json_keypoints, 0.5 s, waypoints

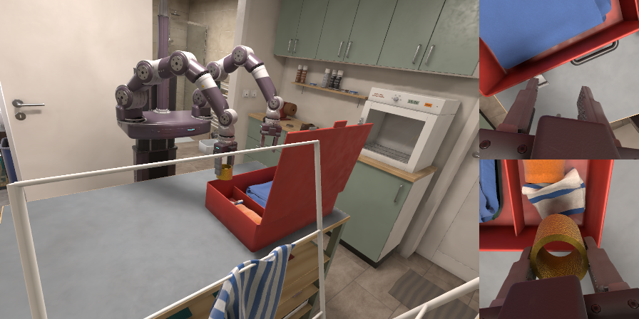R 480 59 1020, 5 1 -100, 20 -98 0, 62. L 447 338 1070, 6 -5 -100, -57 -82 1, 52. Base. Camera 1220 -514 1462, -69 61 -38, 61 78 13
{"right": {"points": [473.5, 56.8, 1140.2, 471.7, 98.8, 1020.6, 488.0, 18.2, 1020.3]}, "left": {"points": [440.3, 343.5, 1189.7, 426.5, 308.6, 1070.2, 467.4, 367.5, 1069.8]}, "base": [0.0, 0.0, 0.000]}

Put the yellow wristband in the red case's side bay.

{"right": {"points": [503.7, 60.5, 1100.3, 499.9, 101.7, 980.6, 516.0, 22.0, 980.2]}, "left": {"points": [440.2, 343.5, 1190.2, 426.3, 308.5, 1070.7, 467.3, 367.4, 1070.3]}, "base": [0.0, 0.1, 0.000]}
